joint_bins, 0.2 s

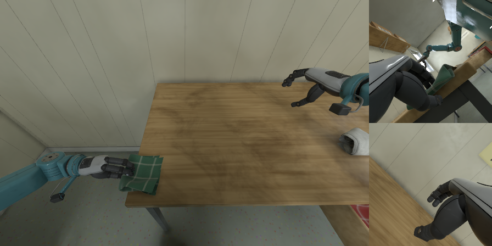R joints 39 62 -1 119 54 -60 21, 596 -360 982, 49 8 -87, 85 15 50, 59, tips 15 10 124, 21 84 125, 4 84 125. L joints 29 65 -41 102 159 -61 -109, 401 186 802, 2 -79 -62, -2 62 -79, 24, tips 15 -27 124, 21 -64 125, 4 -67 125. Torso joints 173. Base. Head 0 45. Camera 211 0 1227, 71 0 -71, 0 -100 0

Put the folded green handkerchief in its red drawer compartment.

128 128 128 128 128 128 128 159 128 128 128 128 128 128 128 128 128 125 125 134 129 123 128 133 44 128 126 128 128 130 128 128 130 128 128 128 128 128 128 128
